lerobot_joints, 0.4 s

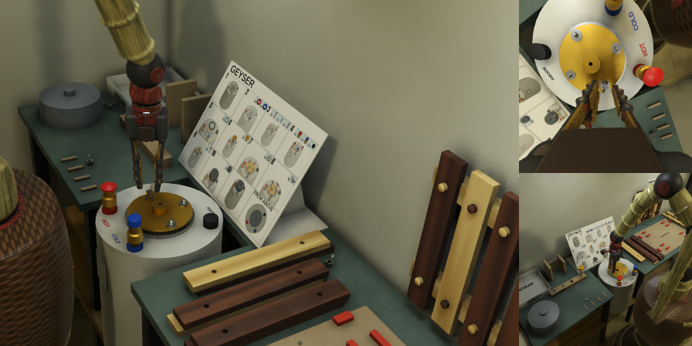R joints -18 2 42 112 -1 24 130, 413 126 88, 0 -1 -100, -94 35 -1, 27. Torso joints 262. Base. Camera 5 -1181 986, 40 75 -54, 90 -43 7
{"j1.pos": -18.4, "j2.pos": 2.0, "j3.pos": 42.2, "j4.pos": 111.9, "j5.pos": -1.3, "j6.pos": 23.8, "j7.pos": 130.0, "grip.pos": 21, "t1.pos": 261.7, "forward.pos": 0.0, "left.pos": 0.0, "turn_left.pos": 0.0}

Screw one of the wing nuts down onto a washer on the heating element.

{"j1.pos": -18.3, "j2.pos": 1.9, "j3.pos": 41.8, "j4.pos": 112.3, "j5.pos": -0.8, "j6.pos": 23.8, "j7.pos": 73.1, "grip.pos": 26, "t1.pos": 261.7, "forward.pos": 0.1, "left.pos": 0.0, "turn_left.pos": 0.0}
